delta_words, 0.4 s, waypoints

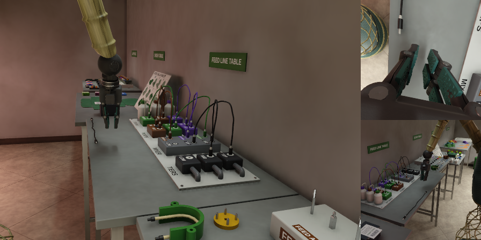R -259 272 1132, -3 98 20, 99 0 16, 20. Camera 378, 1 22 98, 100 -4 0

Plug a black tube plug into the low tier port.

R left 79 down 27 away 79 tipnear 10 ccw 8 tipright 2
